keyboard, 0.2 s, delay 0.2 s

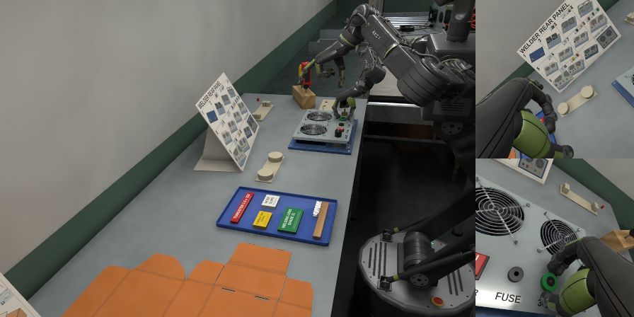R 417 618 1492, -4 100 -3, -81 -2 59, 32, tips 15 23 124, 24 70 125, 6 70 126, -10 41 63, -21 39 58. L 263 361 1158, 1 100 0, 93 -1 -36, 61, tips 14 -6 125, 19 -31 88, 4 -132 119, -9 -33 67, -19 -34 62. Base. Camera 690, -3 47 88, 100 7 0

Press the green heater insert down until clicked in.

R> r2 x1 ring 0 0 1 little 0 0 1
